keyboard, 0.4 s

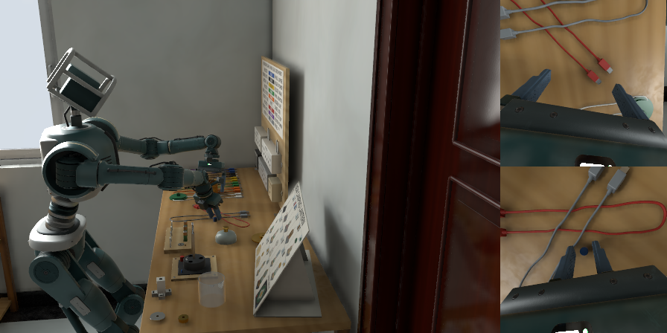R -153 780 1911, 25 90 35, 81 1 -59, 31. L -189 722 2092, -9 95 -30, -96 0 28, 109. Base. Camera 805, 0 29 96, 100 1 0

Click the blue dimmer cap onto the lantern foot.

R> f4 x23
